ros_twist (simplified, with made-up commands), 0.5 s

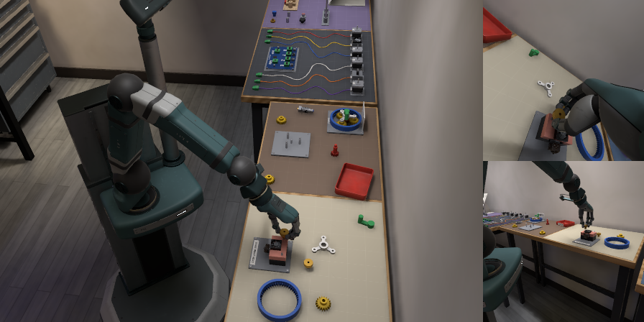R 471 296 80, 0 0 -100, 83 56 0, 17, tips 15 30 124, 24 62 125, 6 61 125. Base. Camera 1146 -160 1117, -65 33 -68, 49 87 -5

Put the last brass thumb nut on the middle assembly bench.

twist: {linear: {x: -0.057, y: 0.039, z: 0.025}, angular: {x: 0.06, y: 0.04, z: 0.02}}
gripper: {position: 0.001}
thumb: {thumb_x: 0.000, thumb_y: 0.000, thumb_z: 0.000}
index: {index_x: 0.000, index_y: 0.000, index_z: 0.000}
middle: {middle_x: 0.000, middle_y: 0.000, middle_z: 0.000}
cmd_vel: {linear: {x: 0.000, y: 0.000}, angular: {z: 0.000}}
